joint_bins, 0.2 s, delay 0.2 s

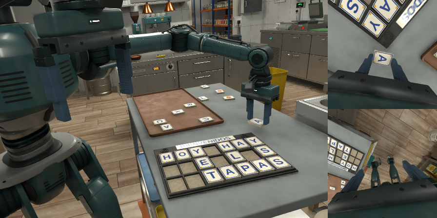R joints 99 21 -67 96 -78 115 -101, 412 -61 302, 0 0 -100, 0 -100 0, 110. L joints 92 64 -105 69 95 -78 -104, 497 500 56, 0 1 -100, -95 31 0, 51. Torso joints 411. Base. Camera 698 -271 404, -57 74 -36, 81 58 -9

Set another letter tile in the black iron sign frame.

128 128 128 128 128 128 128 255 129 116 128 141 125 128 129 95 127 128 128 128
